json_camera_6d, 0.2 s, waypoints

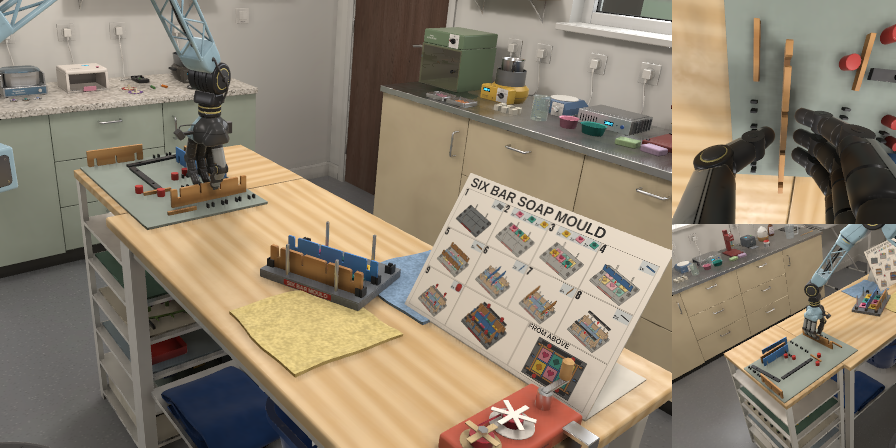R -344 -125 1755, -8 90 42, -63 -37 68, 24, tips 0 -25 176, 30 22 178, 0 23 179, -30 23 178. Camera 681, 5 -91 -40
{"arm": {"position": [-0.344, -0.125, 1.755], "rotation": [-0.770, 0.214, -0.601, -0.634, -0.371, 0.679], "gripper": 0.024, "thumb": [0.000, -0.025, 0.176], "index": [0.030, 0.022, 0.178], "middle": [0.000, 0.023, 0.179], "ring": [-0.030, 0.023, 0.178]}}

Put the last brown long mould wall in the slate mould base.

{"arm": {"position": [-0.344, -0.116, 1.759], "rotation": [-0.767, 0.215, -0.604, -0.636, -0.377, 0.674], "gripper": 0.027, "thumb": [0.000, -0.027, 0.176], "index": [0.030, 0.025, 0.178], "middle": [0.000, 0.024, 0.179], "ring": [-0.030, 0.024, 0.178]}}
